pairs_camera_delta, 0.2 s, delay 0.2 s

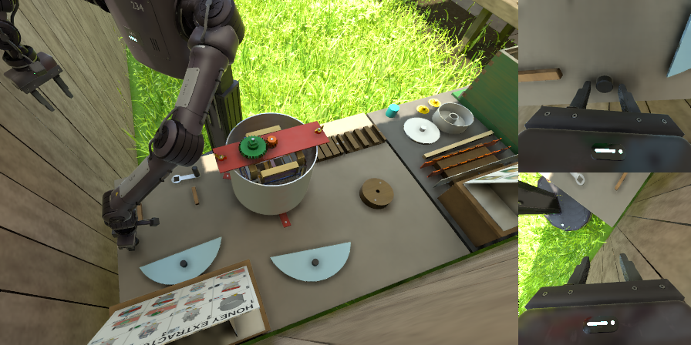R -594 -215 769, 2 53 85, -53 73 -44, 54. L -460 246 942, -24 54 80, 14 84 -53, 49. Base. Camera 945, -1 -53 -85

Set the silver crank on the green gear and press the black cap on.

R: position x=+0 y=+0 z=+0 | L: position x=+0 y=+3 z=+5 rotation rx=+0.1 ry=+0.0 rz=+0.0 grip=-40 | base forward=+0 left=+0 turn_left=+0.0
